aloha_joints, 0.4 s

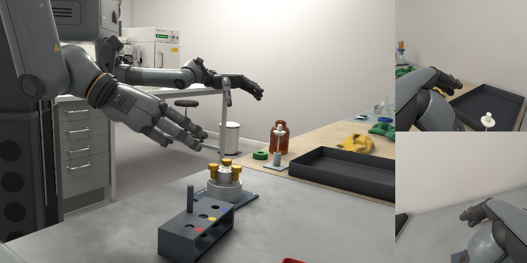R joints -31 116 -49 129 -65 -57 -127, 331 -363 206, 64 51 -57, 57 -82 -8, 96, tips 17 -13 122, 29 106 123, 6 107 125, -13 40 67. L joints -12 34 -24 117 -1 -21 75, 541 152 216, 43 -64 -64, -90 -29 -32, 96, tips 17 13 122, 29 -106 123, 6 -107 125, -18 -107 121. Torso joints 772. Base. Camera 341 -971 337, 4 98 -21, 100 -3 4
[-0.201, 0.587, -0.426, 2.045, -0.023, -0.373, 1.312, 1.00, 0.017, 0.013, 0.122, 0.029, -0.106, 0.123, 0.006, -0.107, 0.125, -0.018, -0.107, 0.121, -0.541, 2.024, -0.857, 2.247, -1.139, -0.997, -2.220, 1.00, 0.017, -0.013, 0.122, 0.029, 0.106, 0.123, 0.006, 0.107, 0.125, -0.013, 0.040, 0.067, 0.772, 0.000, 0.000, 0.000]

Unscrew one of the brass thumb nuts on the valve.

[-0.201, 0.587, -0.426, 2.045, -0.023, -0.373, 1.312, 1.00, 0.017, 0.013, 0.122, 0.029, -0.106, 0.124, 0.006, -0.107, 0.125, -0.018, -0.107, 0.121, -0.476, 1.841, -0.812, 2.259, -0.950, -0.973, -1.966, 1.00, 0.017, -0.013, 0.122, 0.029, 0.106, 0.124, 0.006, 0.107, 0.125, -0.013, 0.040, 0.067, 0.772, 0.000, 0.000, -0.001]
